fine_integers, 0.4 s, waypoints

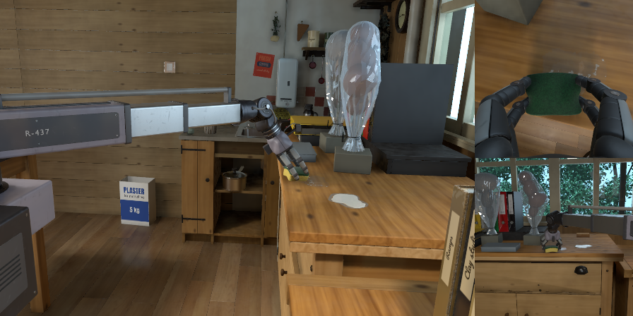R 659 -699 28, 14 -55 -82, -97 -24 -1, 69, tips 19 -43 147, 18 42 147, -18 41 147, -18 -43 147. Camera -643 -578 376, 97 6 -23, 7 -100 2
65863,-69917,2842,21198,-16620,6686,6876,1857,-4311,14695,1842,4165,14664,-1842,4139,14662,-1842,-4265,14659

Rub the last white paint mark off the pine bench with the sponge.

63374,-73214,2928,21098,-16494,6723,6779,1857,-4104,14595,1842,4246,14716,-1842,3518,14651,-1842,-3484,14654
